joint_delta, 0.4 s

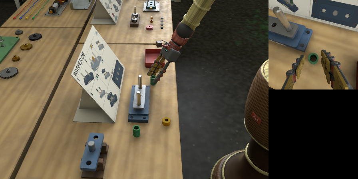R joints 46 22 41 92 87 22 53, 540 -381 48, 53 -2 -85, -3 -100 0, 48. Torso joints 255. Camera 955 633 874, -22 -74 -64, -95 31 -3

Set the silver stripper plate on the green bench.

R476541312582179524704520
